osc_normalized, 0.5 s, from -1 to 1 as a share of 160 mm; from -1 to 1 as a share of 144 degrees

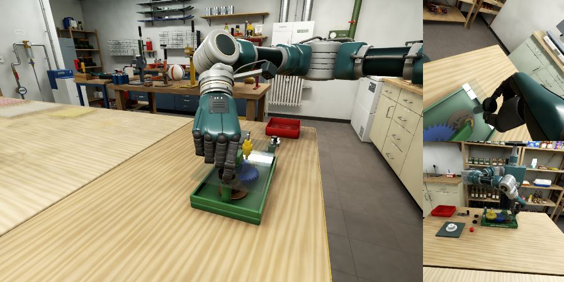R 494 -3 90, 1 0 -100, -40 92 -1, 13, tips 17 28 124, 15 68 125, 7 45 63, -10 43 56, -22 42 51. Base. Camera 384 331 290, 35 -86 -37, -93 -38 -1

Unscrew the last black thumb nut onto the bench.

[0.001, 0.009, 0.000, 0.004, 0.000, 0.441, 0.99, -0.003, -0.007, 0.004, 0.006, -0.009, 0.001, 0.000, 0.000, 0.000, 0.000, 0.000, 0.000, 0.000, 0.000, 0.000, 0.000, 0.000, 0.000]
